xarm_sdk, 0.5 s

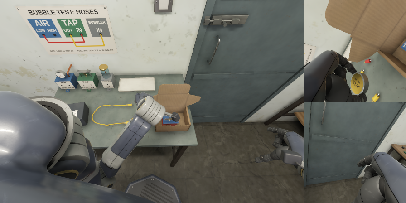R 390 -241 253, 24 25 -94, 96 -16 21, 72, tips 15 -12 123, 15 105 124, 6 43 74, -10 40 66, -21 39 59. L 375 217 160, -10 33 -94, -95 -31 -1, 28, tips 15 -17 124, 15 -75 125, 7 -45 63, -10 -42 56, -22 -42 50. Base. Head 26 55. Camera 96 32 705, 52 25 -82, 44 -90 0
right.set_servo_cartesian([390.5, -240.9, 252.7, 167.6, -16.3, 83.9])
right.set_gripper_position(635)
right.move_thumb(15.1, -12.3, 123.0)
right.move_index(15.0, 105.4, 123.7)
right.move_middle(6.1, 43.4, 74.3)
right.move_ring(-9.8, 40.1, 66.3)
right.move_little(-21.2, 39.4, 59.5)
left.set_servo_cartesian([375.4, 216.9, 160.3, -179.4, 20.0, -72.0])
left.set_gripper_position(247)
left.move_thumb(14.8, -17.3, 124.3)
left.move_index(15.2, -75.0, 125.4)
left.move_middle(6.5, -45.3, 63.0)
left.move_ring(-9.9, -42.3, 56.1)
left.move_little(-21.8, -42.0, 50.4)
base.move(0.0, 0.0, 0.0)
head.move(25.9, 54.9)

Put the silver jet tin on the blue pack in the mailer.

right.set_servo_cartesian([391.2, -241.3, 252.4, 167.5, -16.3, 83.9])
right.set_gripper_position(631)
right.move_thumb(14.9, -12.0, 123.1)
right.move_index(15.4, 105.7, 124.2)
right.move_middle(6.1, 43.2, 74.4)
right.move_little(-21.0, 39.5, 59.5)
left.set_servo_cartesian([432.7, 114.0, 140.3, -180.3, 20.2, -64.9])
left.set_gripper_position(114)
left.move_thumb(15.6, -30.8, 122.2)
left.move_index(16.1, -62.6, 123.3)
left.move_middle(6.6, -44.6, 63.6)
left.move_ring(-10.0, -42.6, 56.1)
left.move_little(-21.4, -42.1, 50.3)
base.move(-0.2, 0.0, 0.0)
